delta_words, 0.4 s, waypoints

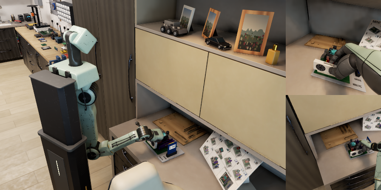R 77 1065 1322, -14 89 43, 90 -7 44, 9, tips 20 43 147, 31 71 150, 9 71 150, -14 52 68. Base. Camera 1148, 0 47 88, 100 -1 0

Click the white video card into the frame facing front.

R left 3 down 6 away 2 tipaway 0 close 9t505538481i496477491m498480490r500500500 B500500500
